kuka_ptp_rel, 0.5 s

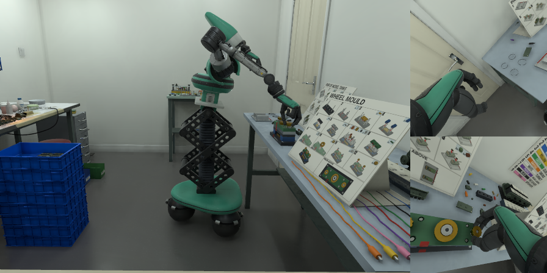R joints 42 127 -69 109 106 -19 12, 335 -615 903, 1 0 -100, 92 -40 0, 20, tips 15 28 124, 24 63 126, 6 64 125, -10 41 57, -22 41 52. L joints 131 106 -79 132 103 -90 15, 335 347 1124, 1 0 -100, -96 26 -1, 36, tips 15 -21 124, 24 -72 125, 6 -73 126, -10 -40 66, -21 -39 60. Torso joints 221. Base. Camera -77 -1841 1164, 2 97 -26, 100 -1 2

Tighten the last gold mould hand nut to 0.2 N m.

R: PTP_REL {A1 -5.91, A2 -0.39, A3 8.14, A4 5.99, A5 -38.52, A6 -16.99, A7 65.62}
R: GRIP(4.1)
R: SET_thumb({thumb_x 0.3, thumb_y 7.8, thumb_z -2.0})
R: SET_index({index_x -0.3, index_y -3.3, index_z -1.4})
R: SET_middle({middle_x 0.0, middle_y -3.2, middle_z -0.2})
R: SET_ring({ring_x 0.4, ring_y 1.7, ring_z -0.7})
L: PTP_REL {A1 -0.06, A2 -0.05, A3 -0.07, A4 -0.13, A5 -0.06, A6 0.07, A7 -0.08}
L: GRIP(35.8)
